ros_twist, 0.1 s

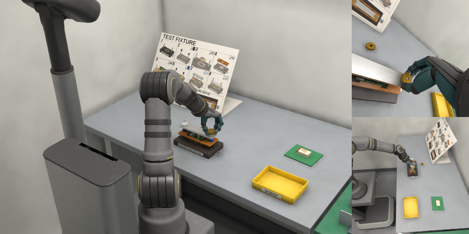R 513 145 93, 0 0 -100, 91 -42 0, 21, tips 13 21 104, 20 56 105, 6 54 105. Base. Camera -611 -636 952, 66 56 -50, 62 -78 -5

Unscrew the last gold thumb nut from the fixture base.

twist: {linear: {x: -0.003, y: 0.006, z: -0.003}, angular: {x: 0.00, y: 0.00, z: 1.38}}
gripper: {position: 0.006}
thumb: {thumb_x: 0.009, thumb_y: 0.011, thumb_z: -0.009}
index: {index_x: 0.000, index_y: 0.000, index_z: 0.000}
middle: {middle_x: 0.000, middle_y: 0.000, middle_z: 0.000}
cmd_vel: {linear: {x: 0.000, y: 0.000}, angular: {z: 0.00}}
